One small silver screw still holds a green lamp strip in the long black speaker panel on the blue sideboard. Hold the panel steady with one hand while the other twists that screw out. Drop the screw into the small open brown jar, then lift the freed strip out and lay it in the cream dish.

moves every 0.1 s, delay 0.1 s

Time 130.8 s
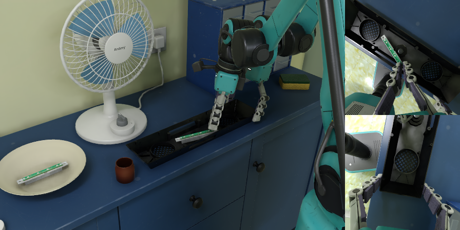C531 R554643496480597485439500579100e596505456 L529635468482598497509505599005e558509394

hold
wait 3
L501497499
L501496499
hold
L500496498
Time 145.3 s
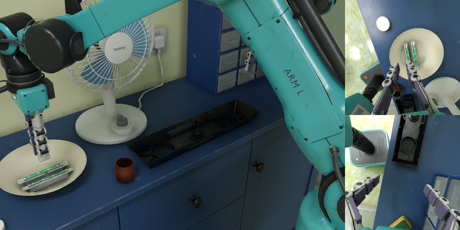C531 R570621509480597485439500579116e610498442 L430617412500600499439500579025e518514371

hold
hold
hold
L501498499
hold
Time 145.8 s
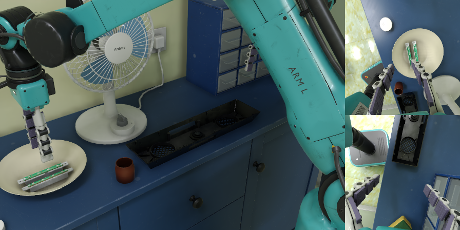C531 R570621509480597485439500579116e610498442 L431615411500600499439500579050e520512370

hold
hold
hold
hold
hold
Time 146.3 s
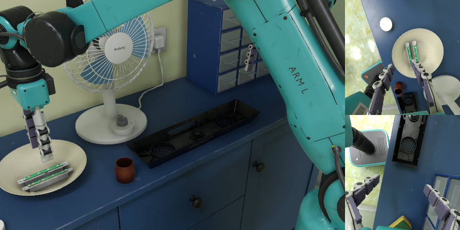C531 R570621509480597485439500579116e610498442 L431615411500600499439500579050e520512370

done
